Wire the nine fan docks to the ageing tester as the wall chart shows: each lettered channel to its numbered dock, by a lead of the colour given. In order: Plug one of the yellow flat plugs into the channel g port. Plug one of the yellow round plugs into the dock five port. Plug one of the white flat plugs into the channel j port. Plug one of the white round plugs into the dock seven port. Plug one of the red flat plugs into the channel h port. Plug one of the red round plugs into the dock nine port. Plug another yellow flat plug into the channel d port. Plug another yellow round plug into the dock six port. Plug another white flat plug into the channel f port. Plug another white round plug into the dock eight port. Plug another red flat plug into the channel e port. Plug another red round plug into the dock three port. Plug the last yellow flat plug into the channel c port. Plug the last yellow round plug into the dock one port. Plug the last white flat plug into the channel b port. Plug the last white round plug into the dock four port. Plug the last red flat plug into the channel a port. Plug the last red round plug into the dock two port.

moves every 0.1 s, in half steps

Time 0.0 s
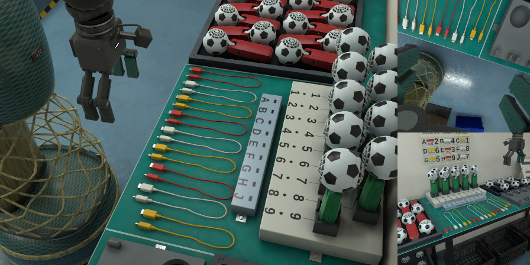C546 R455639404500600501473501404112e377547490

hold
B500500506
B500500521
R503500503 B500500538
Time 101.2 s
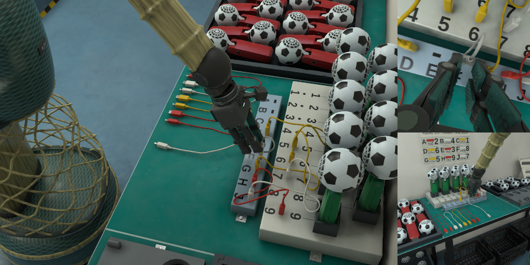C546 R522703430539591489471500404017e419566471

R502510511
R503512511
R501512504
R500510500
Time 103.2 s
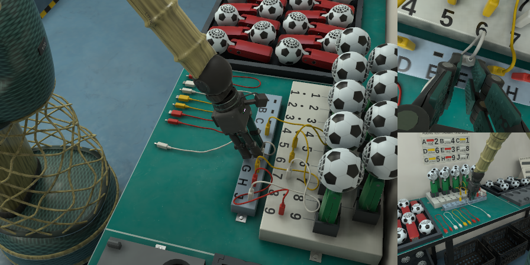C546 R522709431539591488471500404017e423569471

hold
hold
R500496502500500500510
hold
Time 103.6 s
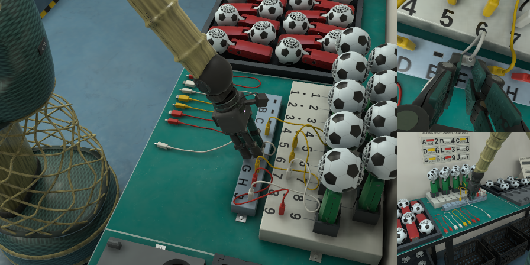C546 R522709431538592489471500404023e423569471

hold
hold
R493488502
R482462506e474478521
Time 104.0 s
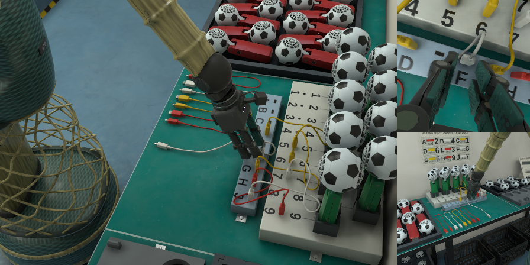C546 R522708431538592489471500404027e422568471

R473440508502500509505
R469430509507500522500
R467434510510502533500
R460446511512502536500
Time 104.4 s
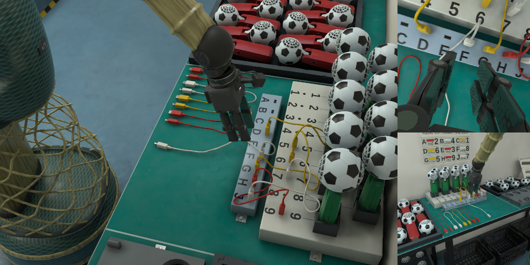C546 R514692434522597494471501404032e416563481

R454460514512502536500
R450476513514502536500
R452490513514502536500
R456498514512502536500
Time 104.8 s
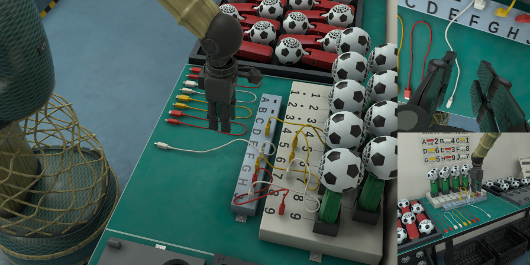C546 R503687437496600503469502405032e416563483

R456500514512502536500
R456502514512502536500
R456504512512502536500
R456504510514502536500
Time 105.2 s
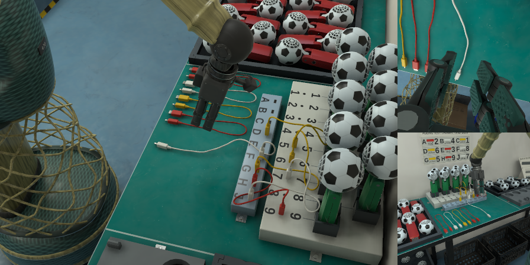C546 R495688439474596511468502405032e420566481

R456504510513502538500e532528487
R458504511512502538500
R457506514512502536500
R457506514514502536500
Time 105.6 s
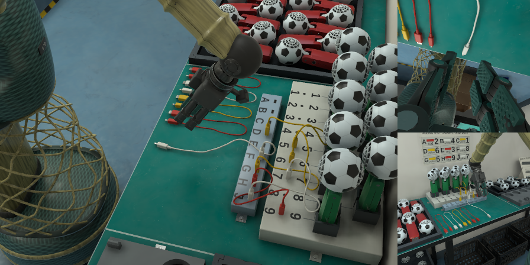C546 R486688442450585519466502406032e426572478

R458510511514502536500
R458518511512502536500
R460526511512502536500
R464534514512500536500
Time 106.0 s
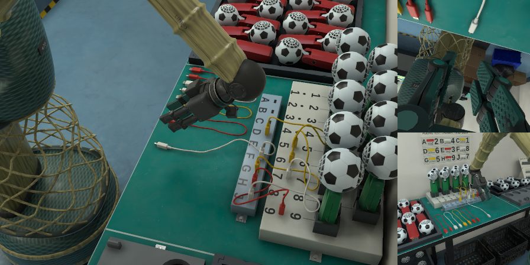C546 R475693444428564528464501407032e433579474

R469546511512500536500
R475556508512502534500e554570480
R482558508512502528500
R484552506508502518500
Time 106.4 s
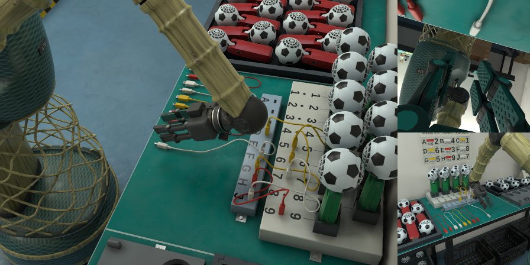C546 R470705446416543533463501407032e443592470

R486534505503500511500
hold
R500502502
R500500502
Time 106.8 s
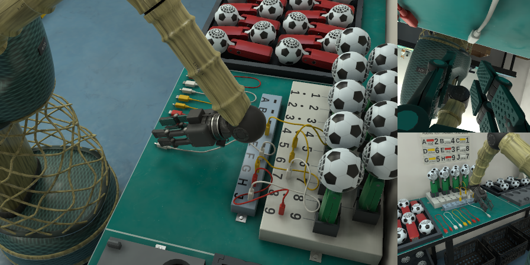C546 R469708447415540533464500407032e446596469

R500500502
R500510502500502500487
R500532500
R500544498
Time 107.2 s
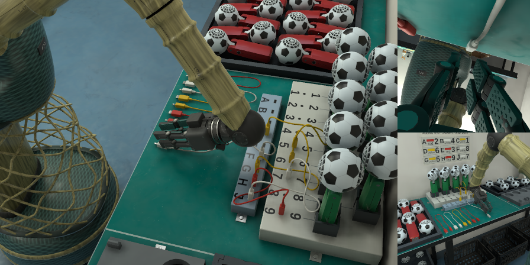C546 R469711447415540534463500407021e447598468

R500540500
R498524500
hold
R498502500499500498491
